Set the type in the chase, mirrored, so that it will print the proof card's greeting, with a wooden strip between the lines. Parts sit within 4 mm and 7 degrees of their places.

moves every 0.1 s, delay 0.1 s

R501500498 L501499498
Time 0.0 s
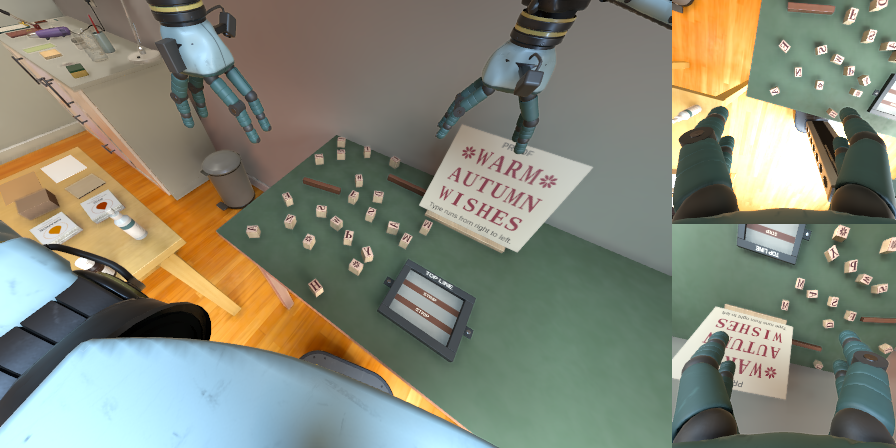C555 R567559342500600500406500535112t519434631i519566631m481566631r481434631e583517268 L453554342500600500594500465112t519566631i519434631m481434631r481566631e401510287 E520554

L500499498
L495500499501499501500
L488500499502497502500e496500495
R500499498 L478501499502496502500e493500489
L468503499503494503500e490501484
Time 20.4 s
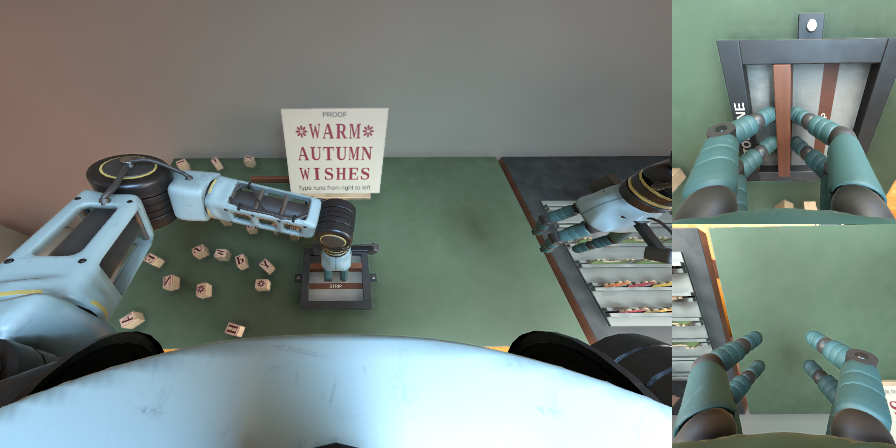C561 R608598296500600500400500501044t519470631i519530631m481530631r481470631e625560224 L501640298500600500498500400012t519513631i519485631m481486631r481514631e426568302 E500560

Lt500504500
Lt500504500
Lt500503500i500499500r500502500
Lm500499500
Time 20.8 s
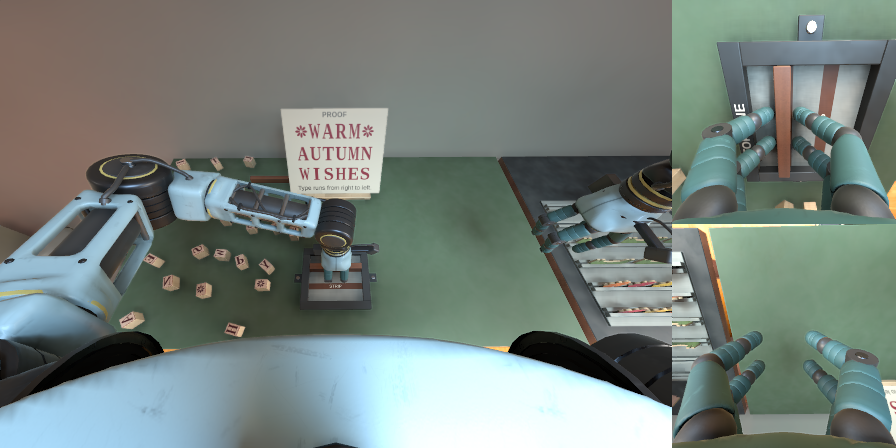C561 R608598296500600500400500501044t519470631i519530631m481530631r481470631e625560224 L501640298500600500498500400020t519518631i519481631m481482631r481518631e426568302 E500560

L499496499
L499490499m500499500
L499480499
L499471499
L494468504t500502500i500498500m500498500r500502500
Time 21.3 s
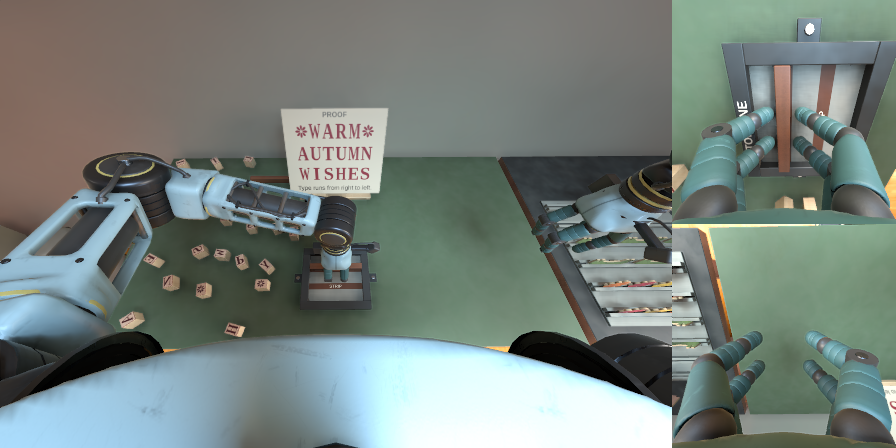C561 R608598296500600500400500501044t519470631i519530631m481530631r481470631e625560224 L501637298500600500498500400021t519519631i519481631m481481631r481518631e425567302 E500560

L486472515
L475479528
L464486539500500501500e470484493
L457491548
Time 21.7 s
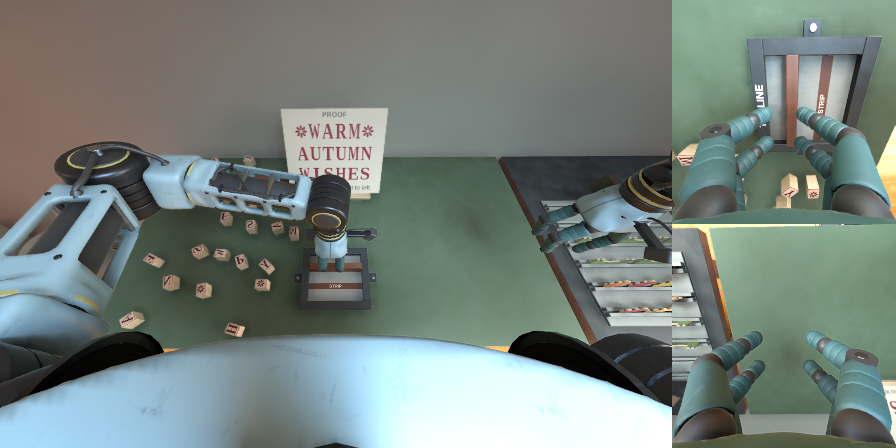C561 R608598296500600500400500501044t519470631i519530631m481530631r481470631e625560224 L497628302500600500498500400024t519520631i519480631m481480631r481520631e421563302 E500560

L453496553
L451498555
L450499556
L450499557
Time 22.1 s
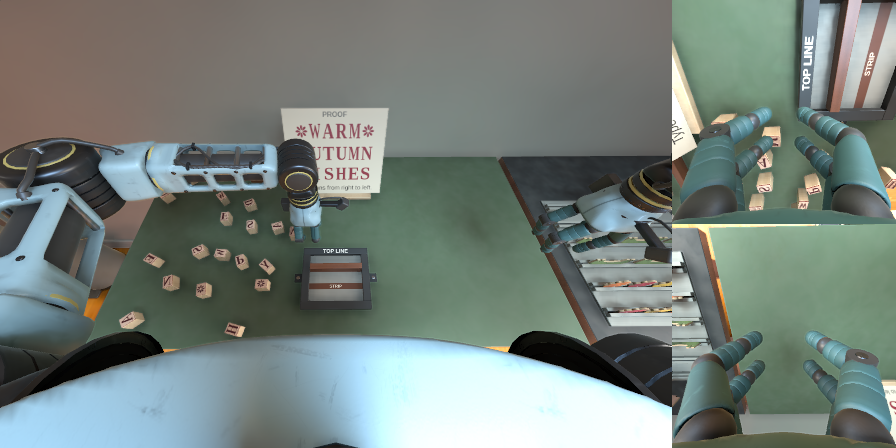C561 R608597296500600500400500501044t519470631i519530631m481530631r481470631e625560224 L482626320500600500498500400025t519521631i519480631m481480631r481520631e410559298 E500560

L450499557
L450500556e493496496
L449500556501499500500e497494499
L450499557
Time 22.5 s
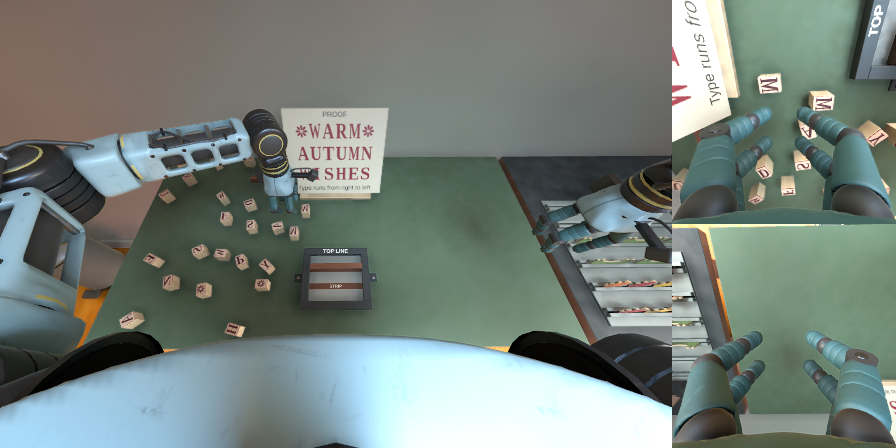C561 R608597296500600500400500501044t519470631i519530631m481530631r481470631e625560223 L466626339500600499498499400025t519521631i519480631m481480631r481520631e405558295 E500560

L450499557
L451501555
L454504552
L460508545
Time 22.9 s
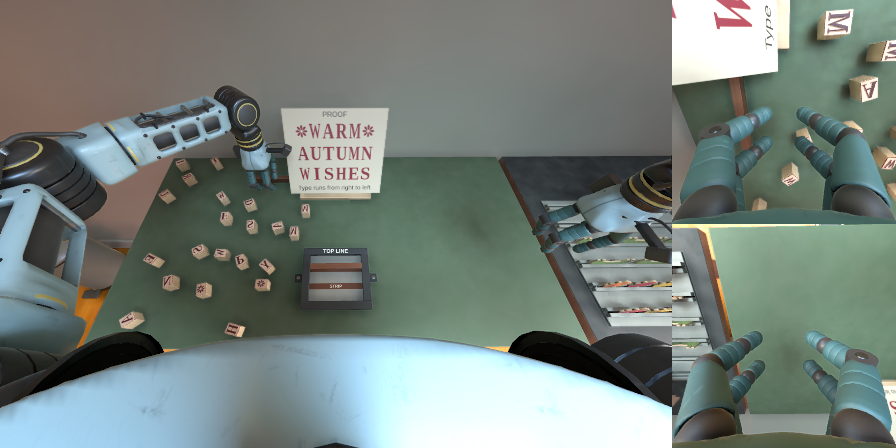C561 R608597296500600500400500501044t519470631i519530631m481530631r481470631e626560223 L449625359501600499498499400025t519521631i519480631m481480631r481520631e407557297 E500560

L467513537
L477513525
L488509513
hold
